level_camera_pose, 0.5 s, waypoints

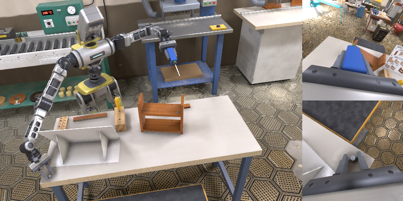R -666 1175 852, 45 83 -34, -60 0 -80, 29. L 87 788 1465, 24 41 -88, -96 0 -27, 42. Base. Camera 1194, -4 62 79, 100 7 0
R334794463545583466440500420029 L522697616524541412404500473042 B500500500

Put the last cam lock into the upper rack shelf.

R333793463545583466440500420000 L522697616524541412404500474032
